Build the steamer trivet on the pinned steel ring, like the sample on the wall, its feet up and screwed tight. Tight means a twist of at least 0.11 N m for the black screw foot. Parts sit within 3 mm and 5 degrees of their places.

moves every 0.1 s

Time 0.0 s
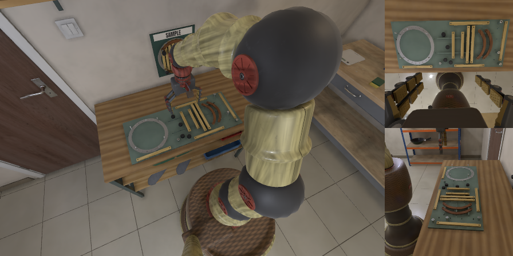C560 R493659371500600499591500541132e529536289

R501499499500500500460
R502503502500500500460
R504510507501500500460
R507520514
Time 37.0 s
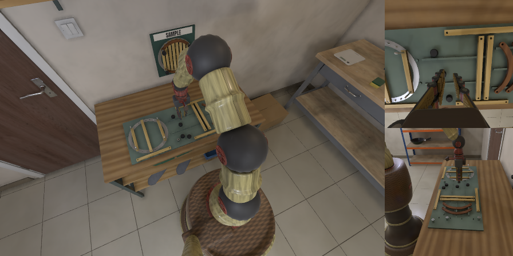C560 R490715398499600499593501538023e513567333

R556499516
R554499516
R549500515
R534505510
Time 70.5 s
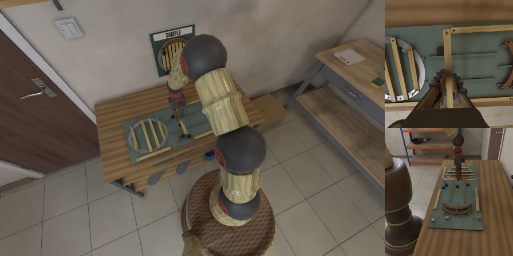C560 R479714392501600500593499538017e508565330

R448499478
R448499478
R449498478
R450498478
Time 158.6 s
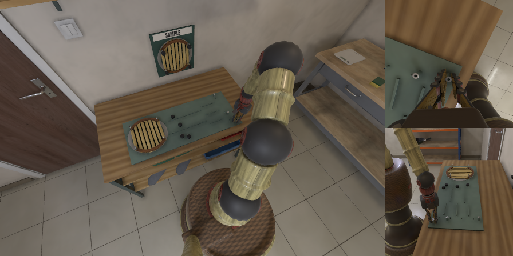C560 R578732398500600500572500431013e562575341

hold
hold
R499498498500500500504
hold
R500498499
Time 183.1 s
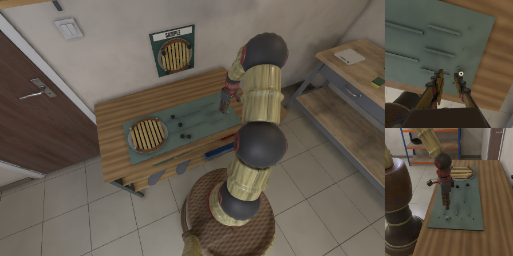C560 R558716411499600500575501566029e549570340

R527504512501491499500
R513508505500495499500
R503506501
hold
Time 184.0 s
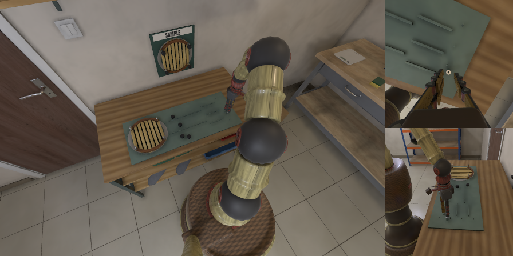C560 R566719415500600500569500573029e553574343

hold
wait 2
R498498498
hold
hold
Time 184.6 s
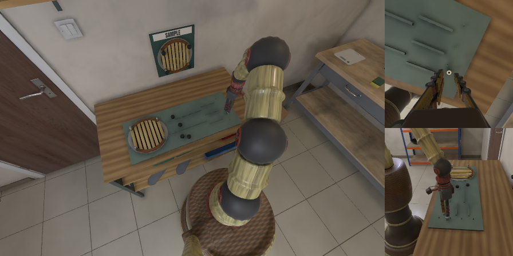C560 R565719414500600500569500573029e553573343

hold
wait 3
R500508498
R500518498
R500525498
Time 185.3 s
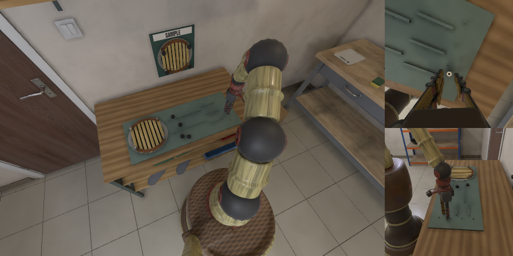C560 R565724415500600500569500572029e553576345

R500523500
R500517499
R500510499
R499503498
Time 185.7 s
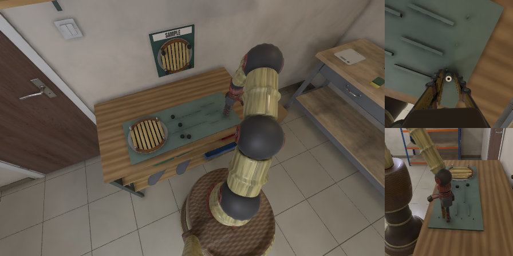C560 R566732414500600500569500572029e554581348

R499500498
hold
hold
R500498499500500500480
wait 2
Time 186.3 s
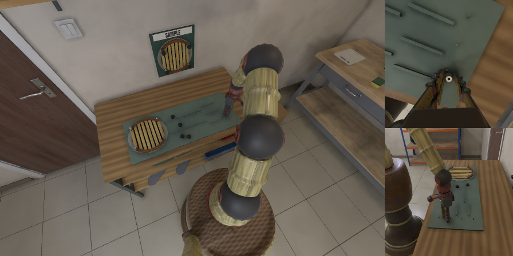C560 R566732414500600500569500573028e554581348

hold
hold
hold
hold
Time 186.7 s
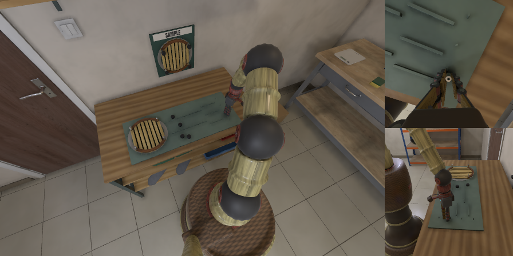C560 R565732414500600500569500573014e554581348

hold
R499498499500500500494
hold
hold
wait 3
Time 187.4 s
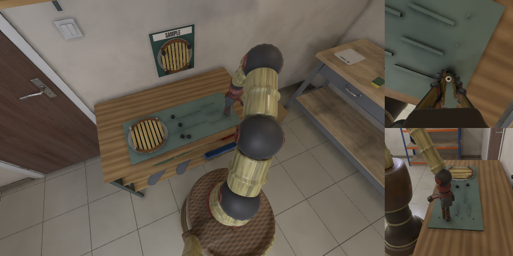C560 R565732414500600500569500573013e554581348

R500488499
R499476499
R494462498
R485457496
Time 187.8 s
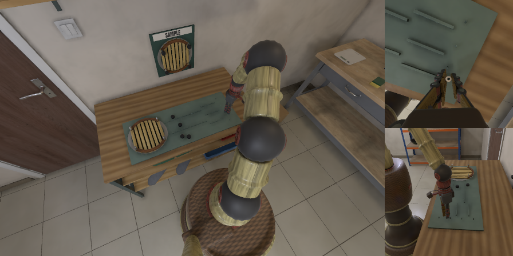C560 R564723414500600500569500573013e553576344

R468466495
R453481494
R445493492
R444497492
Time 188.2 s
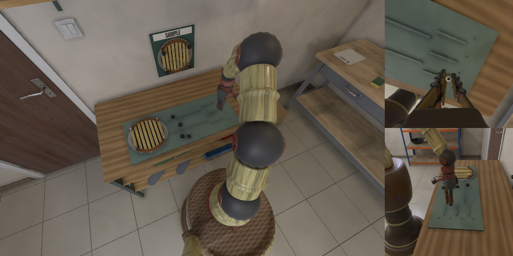C560 R547714413501600500569500572013e543569340

R444499491500500501500
R444498492
R444498492
R444498492
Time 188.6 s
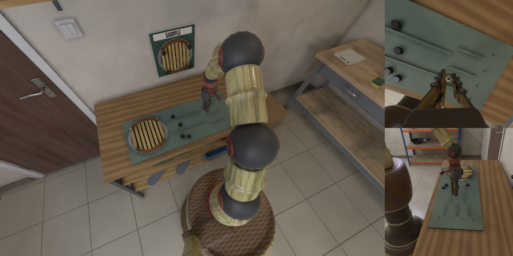C560 R524714410501600500569499572013e531568338

R443498492
R443498492
R444499492
R445499492
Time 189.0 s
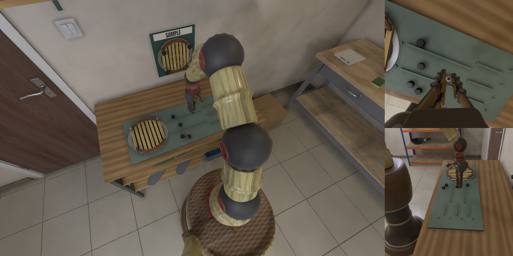C560 R501714407501600500569499572013e520568336

R445498492
R445498492
R445498493
R445499493
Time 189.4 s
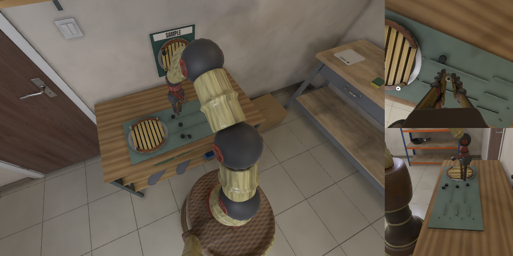C560 R477714404501600500569499572013e508571335

R445498493
R446498492
R448498493
R453499494
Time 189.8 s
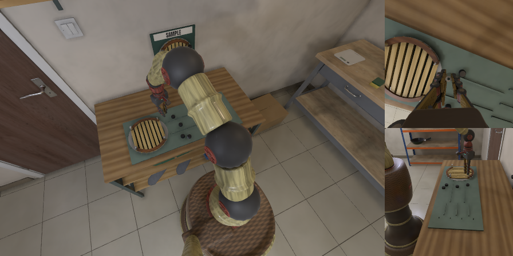C560 R454714401501600500569499572013e496575334

R465498495
R477498496500500502500
R490498498
hold
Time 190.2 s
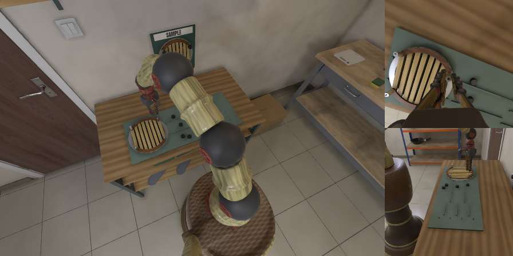C560 R443714400500600500569500572013e491577333

hold
hold
R501498499
hold
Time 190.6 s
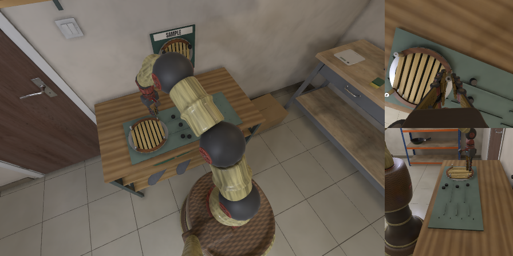C560 R443714400500600500569500572013e491577333

R502498500
R503498500
hold
hold
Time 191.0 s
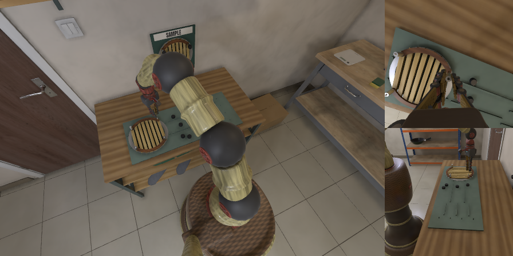C560 R443714400500600500569500572013e491577333

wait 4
R503505497
R505511495
R505512495
R504508498
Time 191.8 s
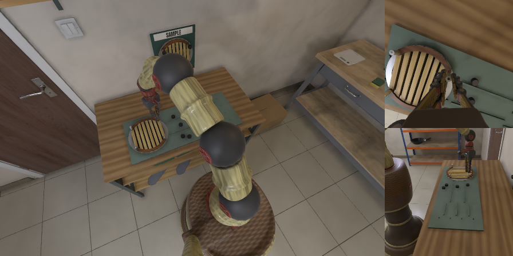C560 R444718398500600500569500572013e491579334

R502506499
R501505499
R501502499
hold
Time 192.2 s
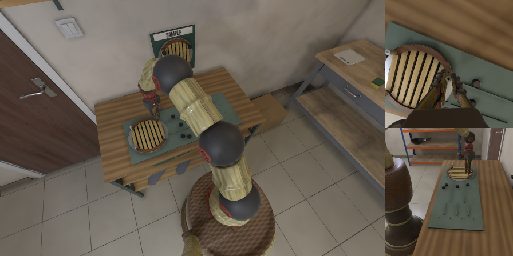C560 R444720398500600500569500572013e490580334

hold
R501507500
R501516500
R502517499
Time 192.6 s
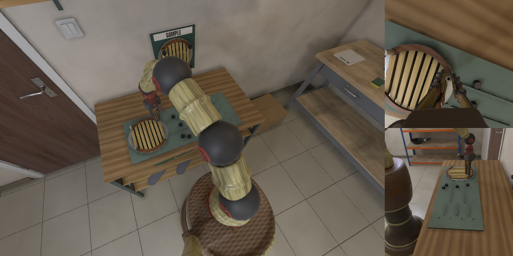C560 R444724399500600500569500572013e489583336

R501510500
R501503499
hold
hold
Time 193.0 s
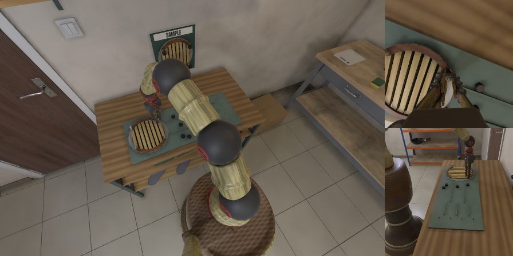C560 R444727398500600500569500572013e489584336

hold
R501498500500500500515
hold
hold
hold
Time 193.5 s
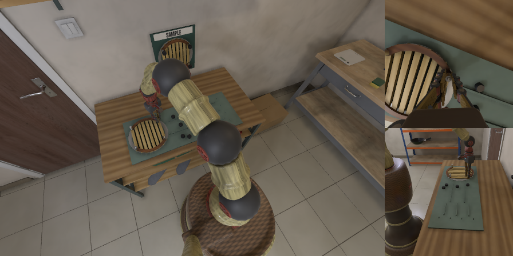C560 R444727398500600500569500572015e489584336

hold
hold
hold
hold
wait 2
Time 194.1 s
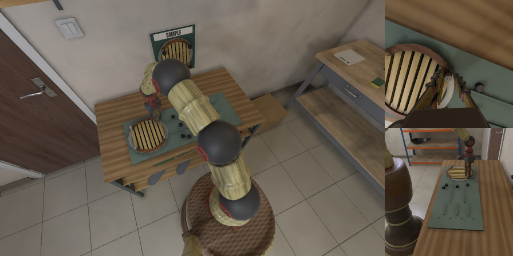C560 R444727398500600500569500572028e489584336

R502489499
R503479498
R510470494500497500500
R520471486500493500511
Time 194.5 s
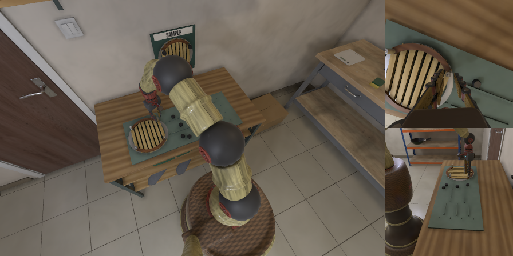C560 R446720397500600500568500574029e491579333

R532480478500489500500
R541492472500486500500
R545499470499485499500
R545499470499484499500
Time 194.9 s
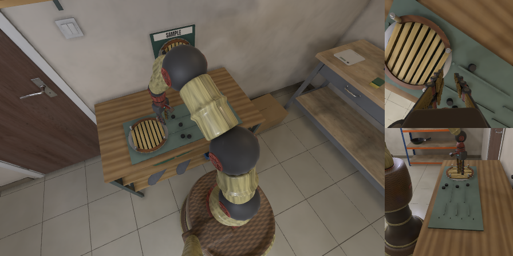C560 R461715387499600500553500585032e500568327

R545499469500484499500
R545499469500485499500
R543499470500486499500
R538499475499487499500
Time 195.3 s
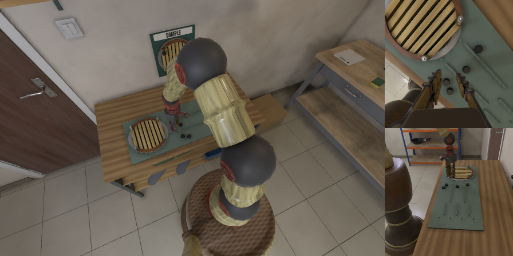C560 R479716374499600501532499595039e509561320

R526504483499491499500
R514509491499495499500
R506507496
R502501499
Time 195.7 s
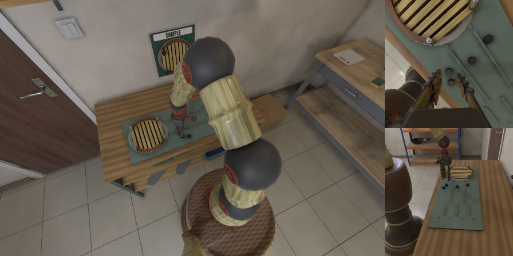C560 R486719369500600500523500597040e511560320

hold
hold
hold
hold
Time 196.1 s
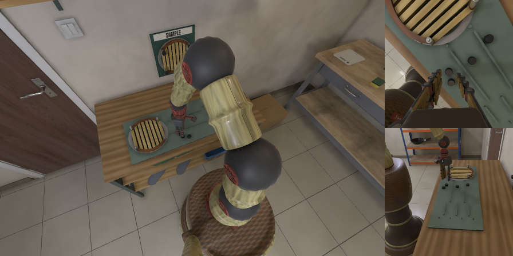C560 R486718369500600500524500597039e512560320

hold
hold
R503509498
R505519498501500501500
R504525498
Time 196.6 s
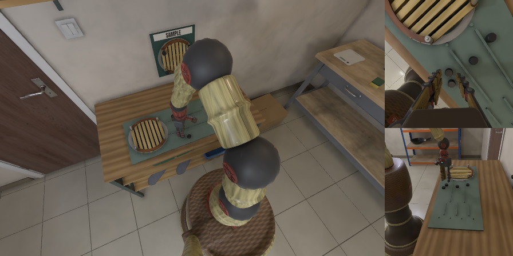C560 R487723369500600500524500597039e511563322

R502524499
R501519499
R502512499
R502504499
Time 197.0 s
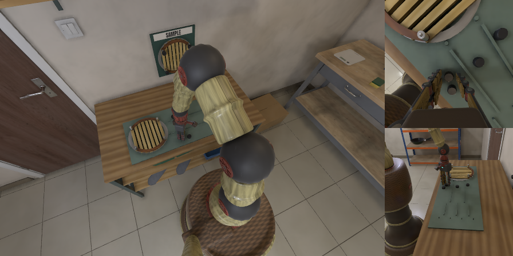C560 R487731369500600500524500597039e509568326

R502500499500500500500
hold
hold
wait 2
R501499499500500500481
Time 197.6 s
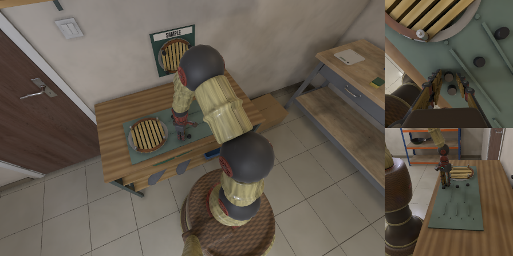C560 R487732369500600500524500597039e509569327

hold
hold
R501498500
hold
hold
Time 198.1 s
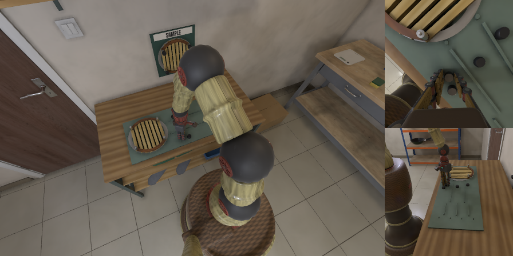C560 R487732369500600500524500597028e508569327

hold
hold
hold
hold
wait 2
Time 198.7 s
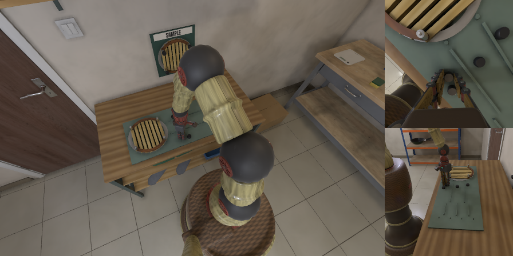C560 R487732369500600500524500597026e508569327

R501488499
R500476499
R494463497500499500500
R486458494500497500500
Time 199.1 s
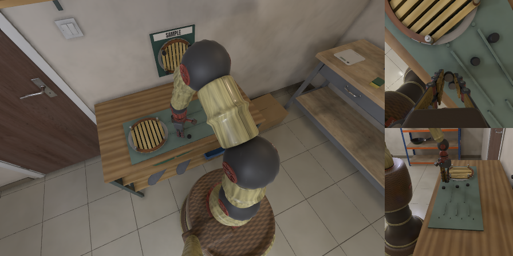C560 R485721368500600501523499597026e510563321

R471467489500490500500
R457482485499484500500
R448494482499482500500
R446498482499482500500
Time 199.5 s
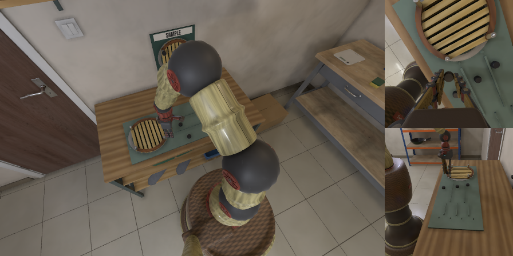C560 R467714362501600500501500600026e504559314

R447499480499482501500
R447498480500482502500
R447498479500482502500
R446498479500482501500
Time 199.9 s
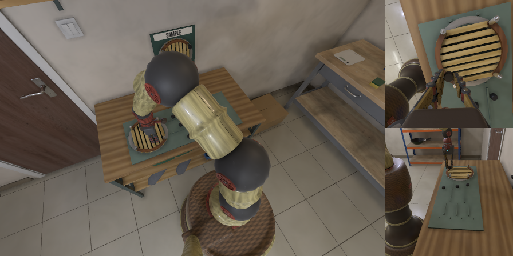C560 R445714354500600501475500597026e493561310

R446499480499482501500
R446499481499482501500
R449499482500483501500
R454498482500485501500
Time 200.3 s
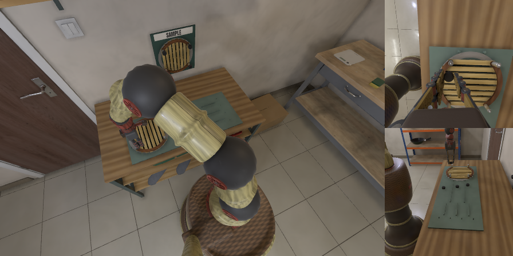C560 R423714346501600500452500588026e482566306

R464498486500488501500
R476498491500492501500
R489499496500496501500
hold
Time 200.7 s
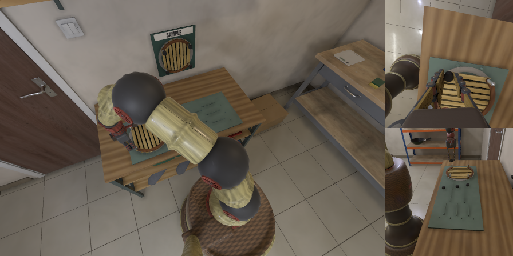C560 R414714344500600500443500583026e476569305

R501498499
hold
hold
hold
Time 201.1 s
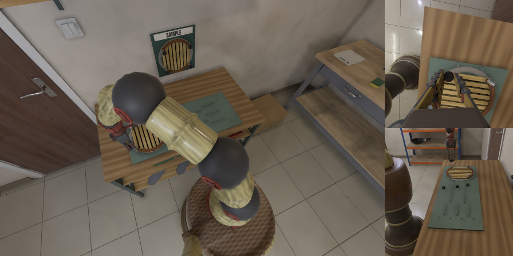C560 R414714343500600500444500583026e476569304

hold
hold
hold
hold
R502498500
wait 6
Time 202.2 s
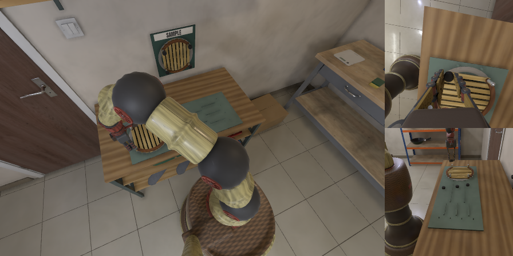C560 R414714344500600500444500583026e476569305

R507503503
R512509507
R512510507
R508508504
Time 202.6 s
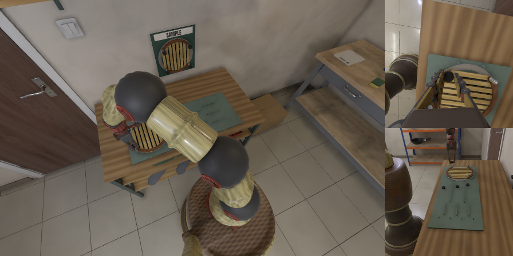C560 R417718346500600500444500583026e477570307

R504506501
R502505499
R501502499
hold
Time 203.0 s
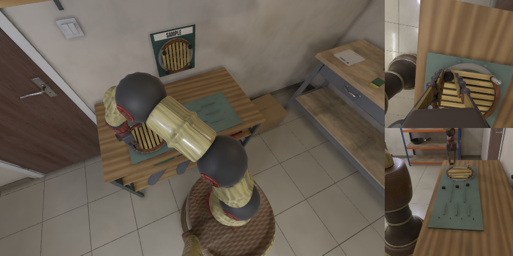C560 R418720346500600500444500583027e476572307

hold
R501499500500507501500
R501499500500518501500
R501499500500534501500
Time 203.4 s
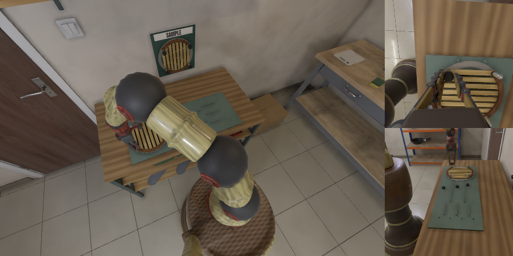C560 R418720346500600500459500591026e476572308

R501499500499548501500
R501499500499555501500
R501499500499556501500
R501499500499556500500
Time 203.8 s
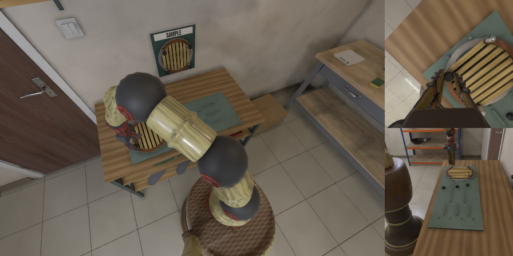C560 R418720346500600500537500593026e476572308

R501499500499556501500
R501499500499556501500
R501499500499556501500
R501499500499556501500
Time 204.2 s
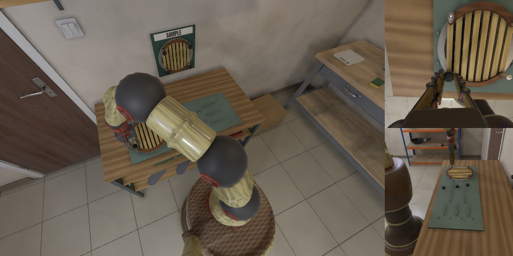C560 R418720346501600500593499536026e476572308

R502499500500556501500
R502499500500556501500
R502499500500555502500
R502499500500555502500
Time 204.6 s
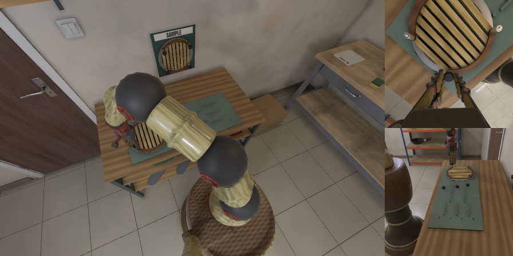C560 R418720346500600500590500457027e476572308

R502499500500556501500
R502499500500556501500
R501499500500556501500
R502499500500556501500
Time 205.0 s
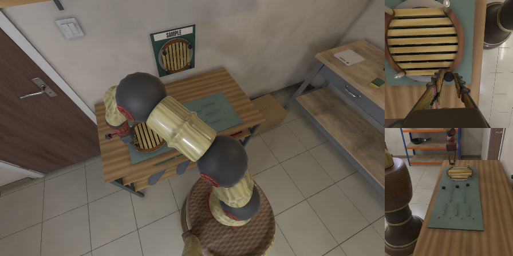C560 R418720346500600500530500404026e476572308

R502499500500552501500
R502499500500533500500
R502499500500513500500
hold
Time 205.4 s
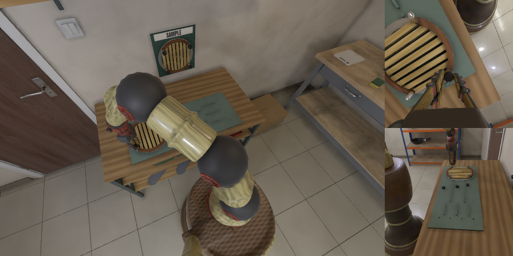C560 R418720346500600500490500401026e476572308

hold
R501499500500499500510
hold
hold
hold
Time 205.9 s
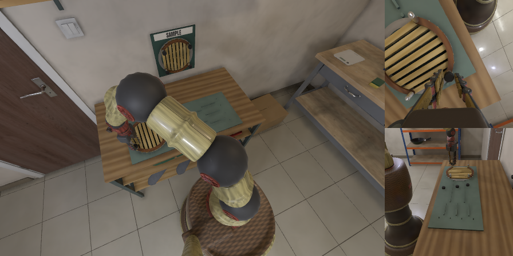C560 R418721346500600500490500400035e476572308

R501498499
hold
R502498499500496500500
R501498499500477500500
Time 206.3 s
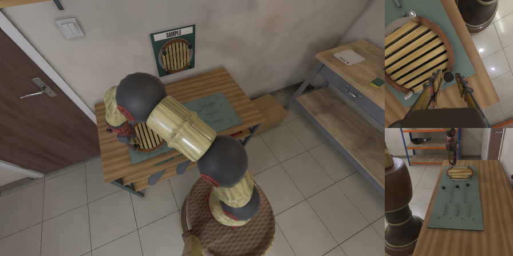C560 R418721346500600500496500400037e476572308

R501498500501456500500
R501498500501446500500
R502498499500444500500
R502498499500443500500
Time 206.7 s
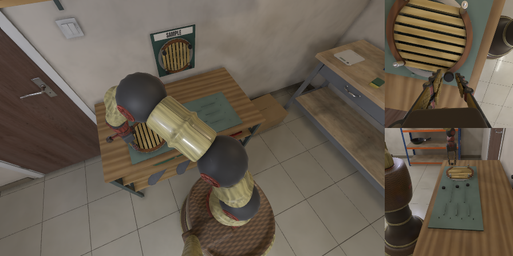C560 R418720346500600500568500427037e476572307

R501498500501443500500
R501498500501443500500
R501498499500443499500
R501498499500444499500
